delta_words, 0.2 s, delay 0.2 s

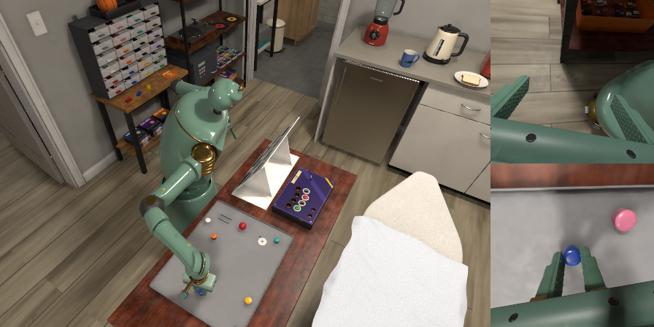R -133 1181 496, -1 100 0, -95 -1 31, 23. L -69 1372 1570, 45 77 -45, -71 0 -70, 110. Base. Camera 1930, 2 71 71, 100 -3 0

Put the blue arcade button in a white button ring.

R up 30 close 23 L right 0 B500500500
